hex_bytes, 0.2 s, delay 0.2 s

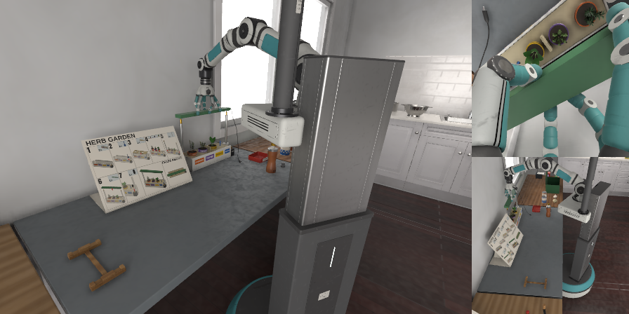R -169 232 1385, -1 100 1, -79 -1 62, 43, tips 0 -29 146, 92 -32 143, 17 24 146, -17 24 146, -92 -32 143. Base. Camera 547, 1 35 94, 100 -4 0

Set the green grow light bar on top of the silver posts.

808804840800800800D2D800800800800800800800800800800800800800800800800800800
